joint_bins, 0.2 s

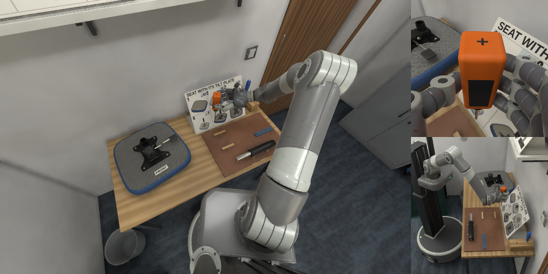R joints 19 49 12 95 44 77 -70, 665 149 282, 12 90 -42, 99 -13 -1, 36, tips 0 -30 175, 30 28 178, 0 29 178, -30 29 178. Torso joints 856. Base. Head 5 57. Camera 9 163 932, 54 5 -84, 9 -100 0

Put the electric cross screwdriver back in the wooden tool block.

134 131 124 121 141 122 133 35 128 128 128 128 128 128 128 128 128 128 128 128 128 128 128 128 128 128
